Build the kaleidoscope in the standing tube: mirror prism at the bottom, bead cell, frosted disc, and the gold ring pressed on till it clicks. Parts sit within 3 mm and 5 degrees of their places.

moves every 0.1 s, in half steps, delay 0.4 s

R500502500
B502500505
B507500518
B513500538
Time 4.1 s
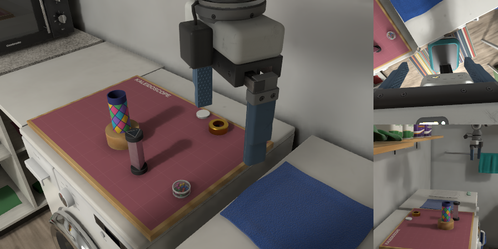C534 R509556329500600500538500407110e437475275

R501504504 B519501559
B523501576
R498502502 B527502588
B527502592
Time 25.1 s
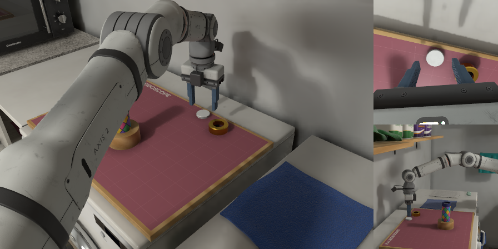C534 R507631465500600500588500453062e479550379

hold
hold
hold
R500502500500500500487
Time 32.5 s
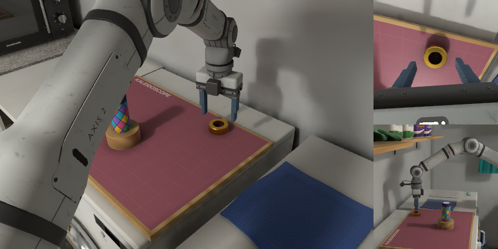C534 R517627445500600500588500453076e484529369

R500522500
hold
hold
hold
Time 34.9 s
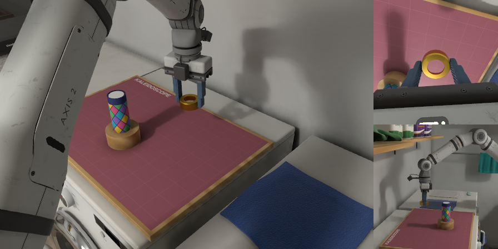C534 R496613443501600500588500453054e473516364

R403468486
R401480484
R407494485
R419506489
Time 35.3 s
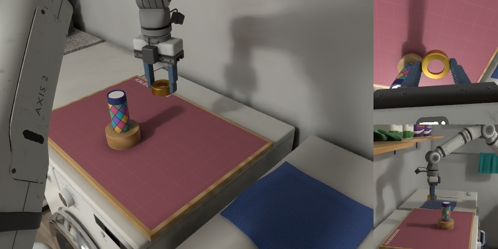C534 R478601440501600500588500453054e463506358

R440512492
R461510494
R482506497
R494504499
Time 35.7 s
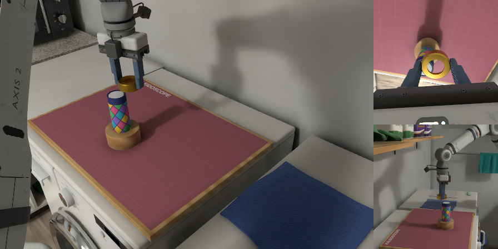C534 R459597437501600500588499453054e454501354

hold
hold
hold
R500506500
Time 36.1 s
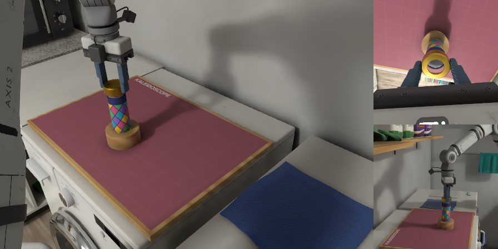C534 R452599436500600500588500453054e450500353

R500510500
R500514500
R500514500
R500512500
R500512500
R500512500
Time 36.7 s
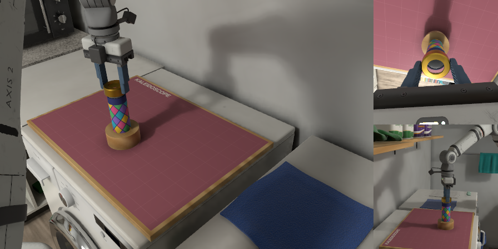C534 R452600436500600500588500453054e450501354

R500514500
R500514500
R500512498
R500508498
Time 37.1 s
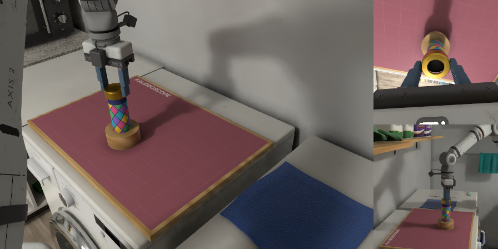C534 R452602437500600500588500453054e450501354

hold
R500502500
hold
R500502500
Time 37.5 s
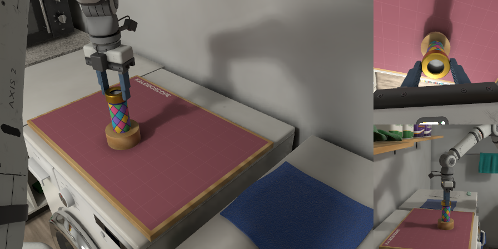C534 R452604437500600500588500453054e450502355

R500508500
R500514500
R500516500
R500522500
R500528500
R500534500
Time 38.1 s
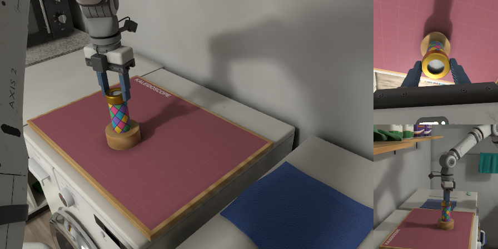C534 R452605437500600500588500453054e450503356

hold
hold
R500518498
R500504498498500502510
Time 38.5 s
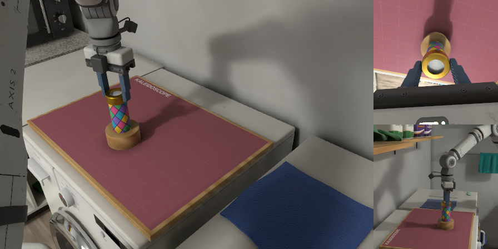C534 R452605437500600500588500453054e450503356

R500502498498500500508
hold
R498500500
R500498500500500500514
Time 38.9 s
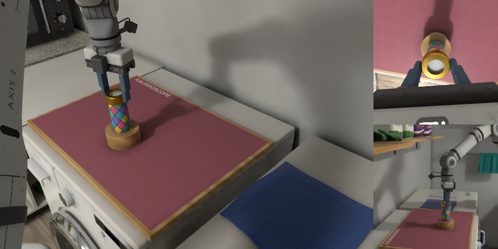C534 R452605437500600501588500453054e450503356

R500486500
R501470496
R500452488
R499442480
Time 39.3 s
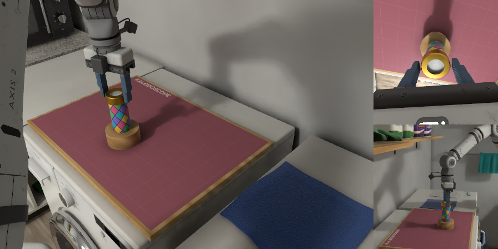C534 R452605436501600500588500453062e450503356

R499440467
R499446457
R500454447
R499464443
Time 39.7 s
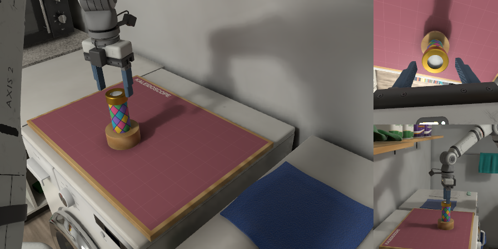C534 R452600436500600500588500453076e450500353

R500476449
R498486461
R500494478
hold
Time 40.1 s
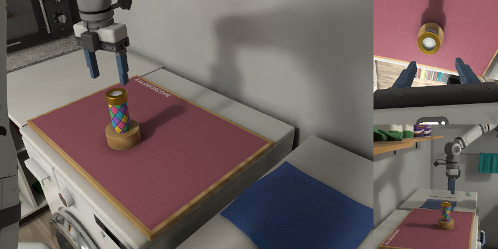C534 R452588427500600500588500453076e450492343

hold
hold
hold
hold
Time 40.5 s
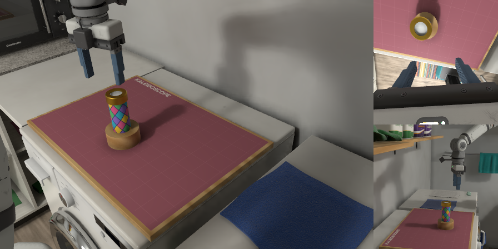C534 R452584419500600500588500453076e450488335

hold
hold
hold
hold
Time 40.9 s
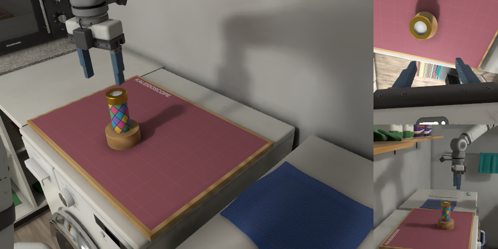C534 R452584419500600500588500453076e450488335

hold
hold
hold
hold
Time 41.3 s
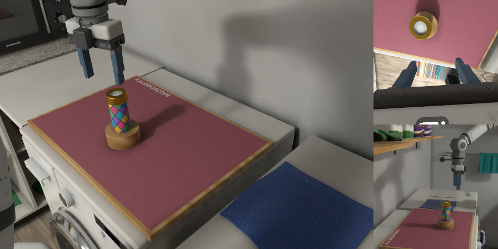C534 R452584419500600500588500453076e450488335

hold
hold
hold
hold
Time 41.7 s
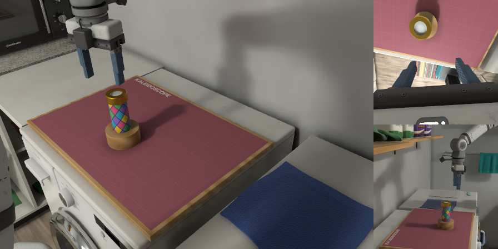C534 R452584419500600500588500453076e450488335

done
